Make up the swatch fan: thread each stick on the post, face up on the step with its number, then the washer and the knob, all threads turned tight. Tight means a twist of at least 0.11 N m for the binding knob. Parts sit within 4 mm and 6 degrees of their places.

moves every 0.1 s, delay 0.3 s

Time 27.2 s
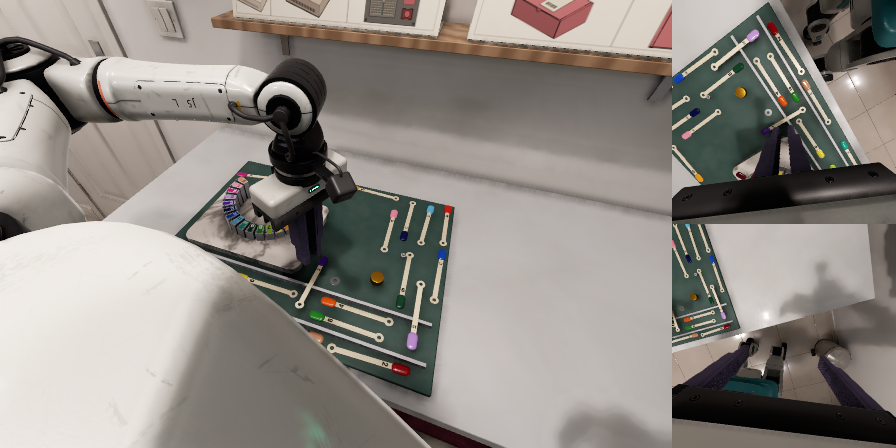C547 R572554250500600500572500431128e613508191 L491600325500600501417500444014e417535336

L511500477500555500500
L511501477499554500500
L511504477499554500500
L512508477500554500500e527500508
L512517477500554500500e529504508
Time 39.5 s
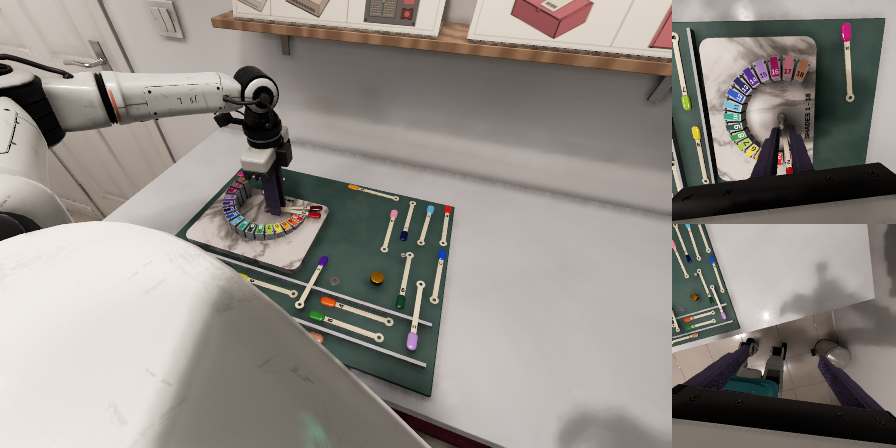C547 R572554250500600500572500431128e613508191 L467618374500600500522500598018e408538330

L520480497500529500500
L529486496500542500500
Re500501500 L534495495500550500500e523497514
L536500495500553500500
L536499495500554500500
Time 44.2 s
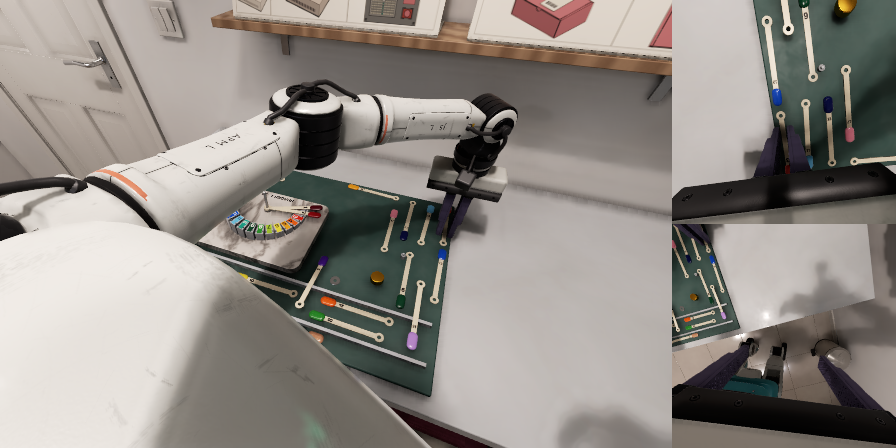C547 R572554250500600500572500431128e613508191 L561624361500600500406500534008e491546335

hold
L500496500
L500489500
L499474501500499500500
L497462500500496500500
L491459501499487500500
Re500500500 L483464502499476500500e482479509
L475476503500463500500
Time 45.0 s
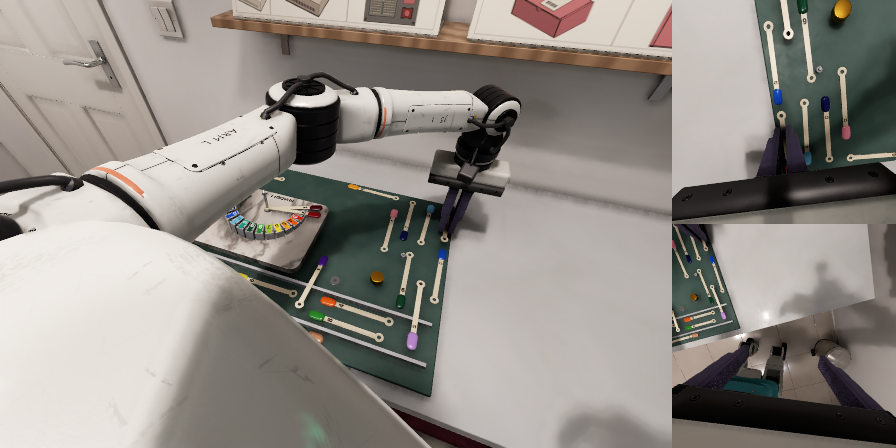C547 R572554250500600500572500431128e613508191 L561616361501600501405500532008e489541336

L467489504499454501500
L463498505499449500500
L463500505499446500500
L462500504499445500500
L462500504500445500500
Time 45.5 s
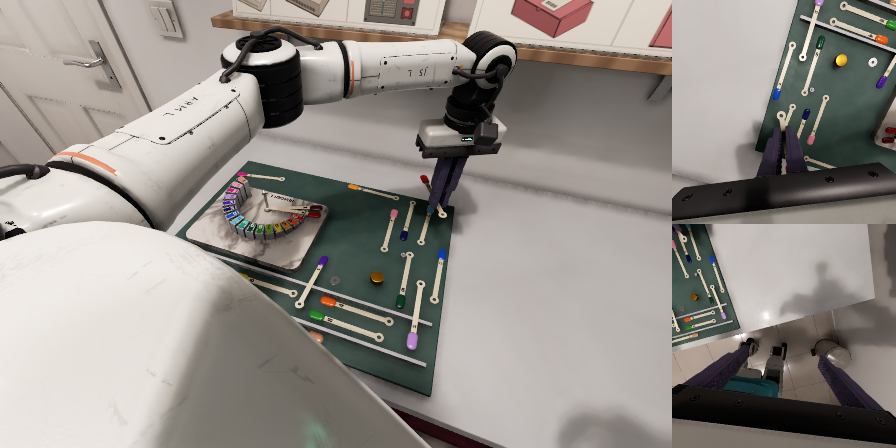C547 R572554250500600500572500431128e613508191 L548602363500600500404500471008e473535343

L462500504500446501500
L462500505499446501500
L462500505499445500500
L462501504500445500500e466498498
L462500504500446500500e466497496
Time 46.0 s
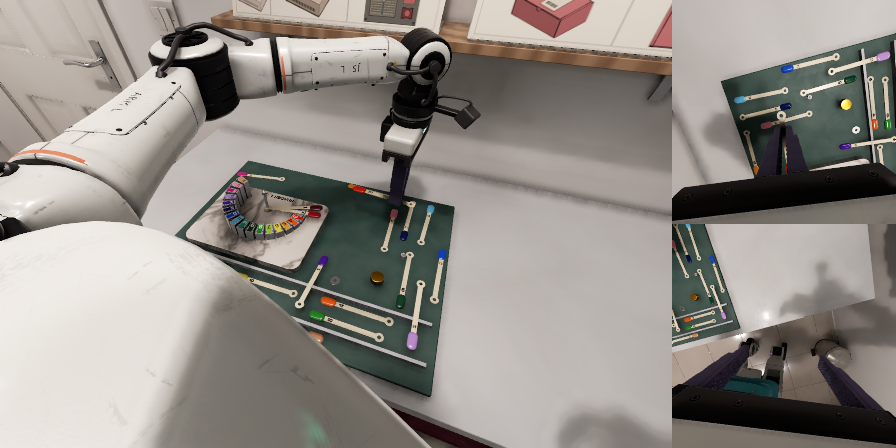C547 R572553250500600500572500431128e613508191 L527602365500600501476501403008e453535345

L463500505500446500500e466498494
L463500505499445500500
L463500505499445500500
L462500504499446501500
L462500504500446501500
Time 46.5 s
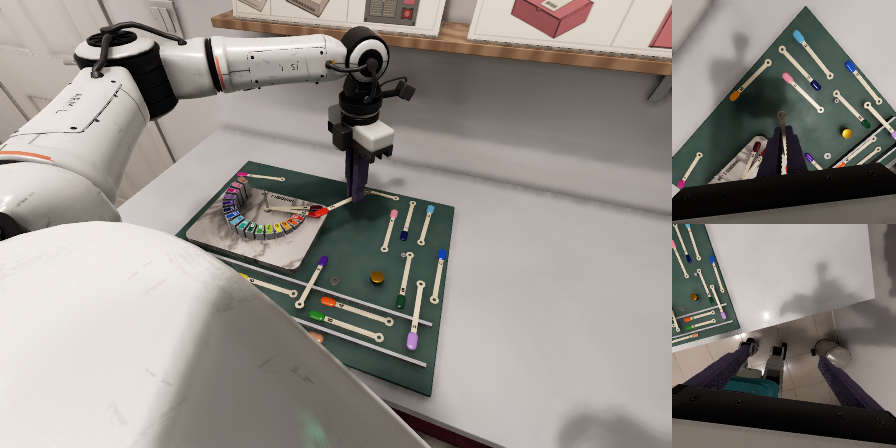C547 R572553250500600500572500431128e613508191 L506602368500600501571500429008e433534343

L462500505500446501500
L462500505500446500500
L463500504500446500500
L464500504500448500500
L469500504499455500500
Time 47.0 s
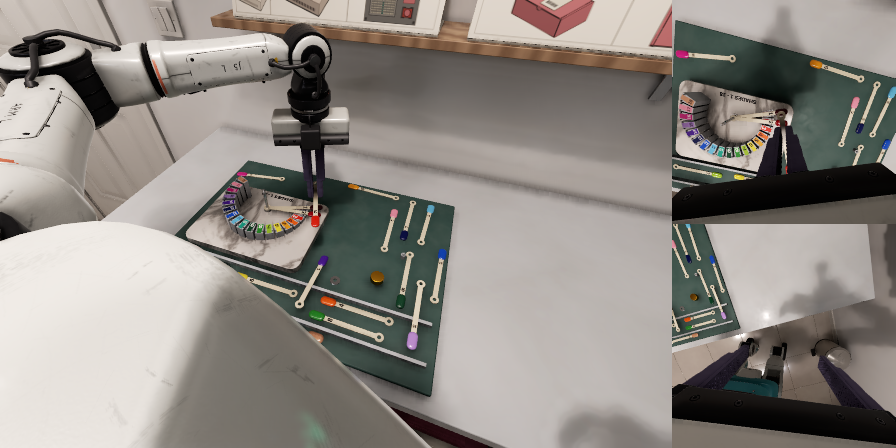C547 R572553250500600500572500431128e613508191 L486602370500600500597500524008e417536336

L476500503499465500500
L485500502500478501500
L493500501500489501500
L498501500
L500502500
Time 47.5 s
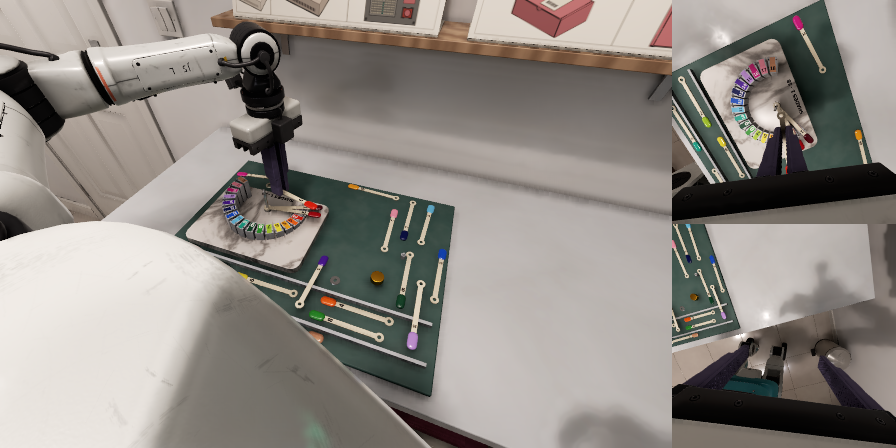C547 R572553250500600500572500431128e613508191 L469602372501600500548500587008e407536330

L500502500500500500500
hold
hold
L500501499
L500503499
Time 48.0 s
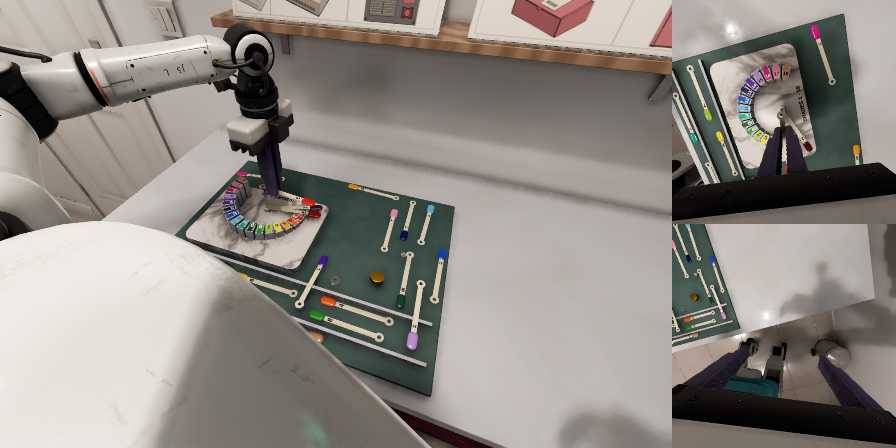C547 R572553250500600500572500431128e613508191 L468603373500600500543500590008e407536330

L500504500
L500506500
L500513500
L500521500
L500524500
L500523500
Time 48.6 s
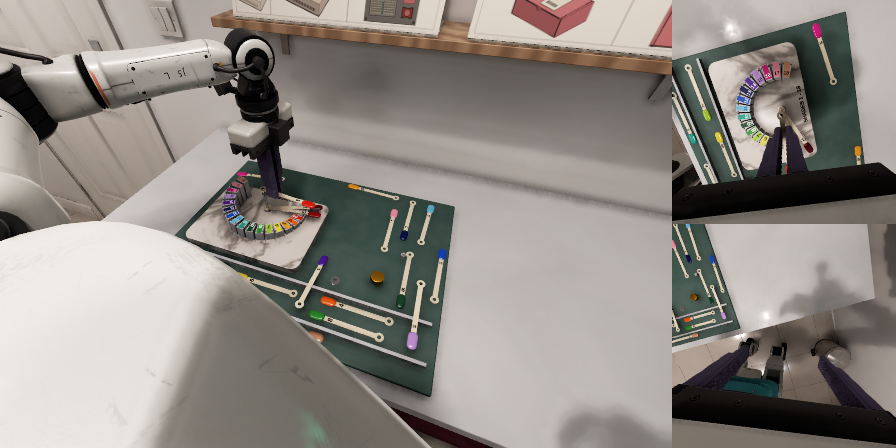C547 R572553250500600500572500431128e613508191 L468605372500600500543500590008e407537330

L500517500
L500510500500500500513
hold
hold
hold
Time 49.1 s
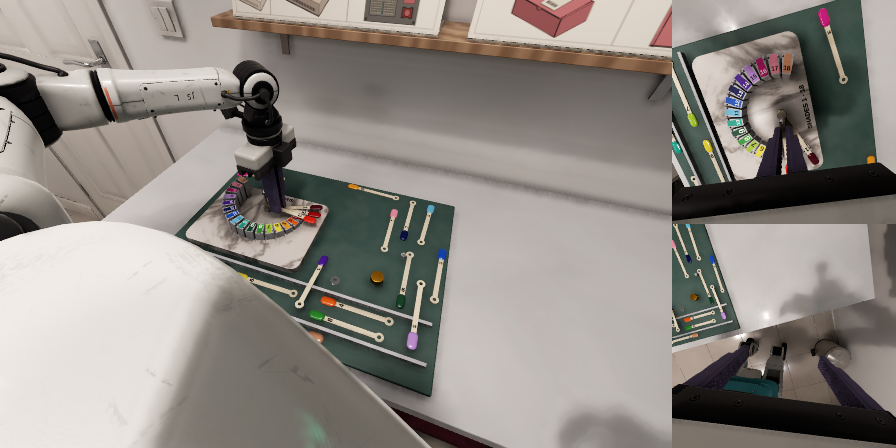C547 R572553250500600500572500431128e613508191 L468616372500600500543500590008e407538330

hold
hold
hold
hold
L501494500
